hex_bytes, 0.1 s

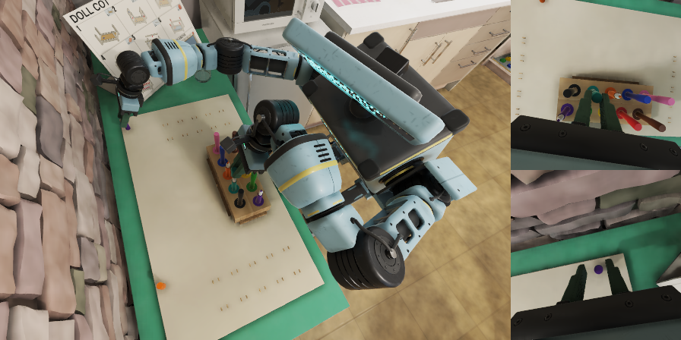R -397 657 542, -43 88 -19, -40 0 92, 33. L 1 547 302, -36 93 -10, -28 -1 96, 15. Base. Camera 719, 8 87 49, 100 -10 0

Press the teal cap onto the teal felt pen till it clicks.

7FE805814800800800B2F7F9800811800800800FFE800800800
